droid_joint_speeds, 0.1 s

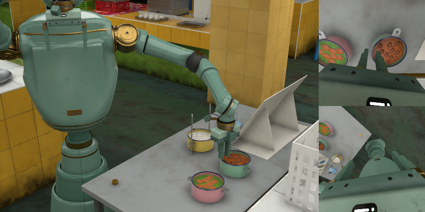R joints 137 10 -91 88 -89 120 -140, 348 9 1328, 0 0 -100, 0 -100 0, 110. L joints 42 69 -53 70 103 -87 47, 414 566 873, -1 0 -100, -41 91 1, 22. Torso joints 391. Base. Camera 1684 70 1661, -90 17 -40, 19 98 -1

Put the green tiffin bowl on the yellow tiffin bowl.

[0.00, 0.00, 0.00, 0.00, 0.00, 0.00, 0.00, 0.00, 0.00, 0.00, 0.00, 0.00, 0.00, 0.00, 0.00, 0.80, 0.000, 0.000, 0.000, 0.00]
